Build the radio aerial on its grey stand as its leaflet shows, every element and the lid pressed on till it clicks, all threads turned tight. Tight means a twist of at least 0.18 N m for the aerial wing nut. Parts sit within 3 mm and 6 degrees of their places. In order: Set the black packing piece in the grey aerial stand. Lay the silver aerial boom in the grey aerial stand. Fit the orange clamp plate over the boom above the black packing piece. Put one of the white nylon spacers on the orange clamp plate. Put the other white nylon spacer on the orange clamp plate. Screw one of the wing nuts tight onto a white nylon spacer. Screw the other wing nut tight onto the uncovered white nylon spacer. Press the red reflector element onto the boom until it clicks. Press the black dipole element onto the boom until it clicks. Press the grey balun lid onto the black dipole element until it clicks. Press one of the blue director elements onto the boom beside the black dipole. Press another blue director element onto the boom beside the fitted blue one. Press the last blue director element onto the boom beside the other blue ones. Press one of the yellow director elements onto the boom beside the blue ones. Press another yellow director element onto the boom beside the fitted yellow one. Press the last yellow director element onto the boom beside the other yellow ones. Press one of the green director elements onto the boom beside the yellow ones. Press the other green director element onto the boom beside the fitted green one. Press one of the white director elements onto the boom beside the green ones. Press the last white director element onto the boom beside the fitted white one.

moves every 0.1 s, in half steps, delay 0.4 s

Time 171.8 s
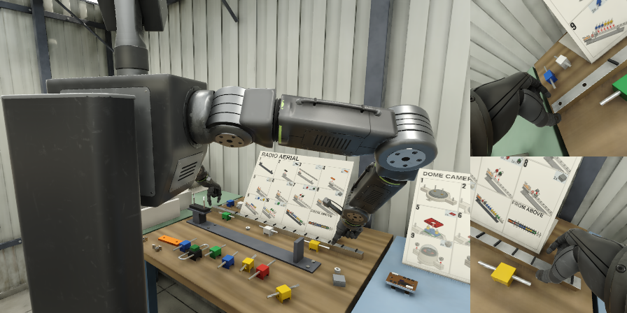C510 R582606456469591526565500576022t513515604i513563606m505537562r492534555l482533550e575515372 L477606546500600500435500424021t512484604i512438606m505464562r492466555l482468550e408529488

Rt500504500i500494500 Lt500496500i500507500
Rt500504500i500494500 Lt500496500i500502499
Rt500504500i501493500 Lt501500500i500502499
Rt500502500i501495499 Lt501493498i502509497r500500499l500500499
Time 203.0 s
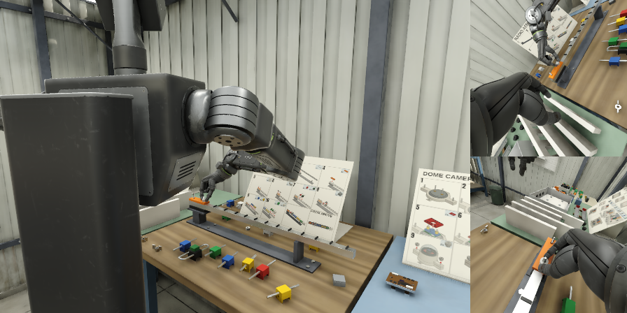C510 R470587507474592471424499565007t513525605i513551606m506536559r492534552l482534547e536539442 L415563500501600500408501462020t513484605i513438605m505464562r492466555l482467550e332504453

Rt500502500i500504500m500500502r500500502l500499502
Ri500499500
R500496496i500497501r500500501l500500501
Rl500500501 L513498496
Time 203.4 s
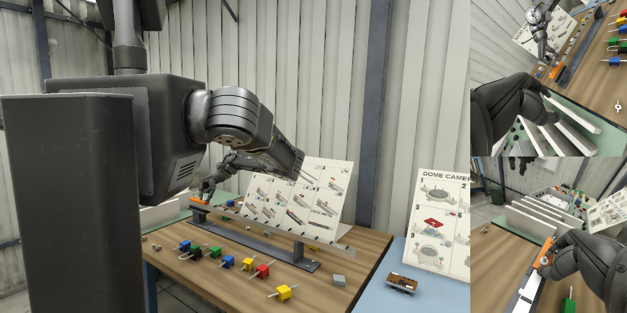C510 R470587507474592471424499565016t513519605i513559605m506536560r492534553l482534548e536539441 L415563500501600500408501462021t513484605i513438605m505464562r492466556l482467550e332504453

Ri500498500 L533498496
R502488498 L561498496500502502500
R502470498 L587498495e551478575
R516456488502502500500 L614498494e573472594
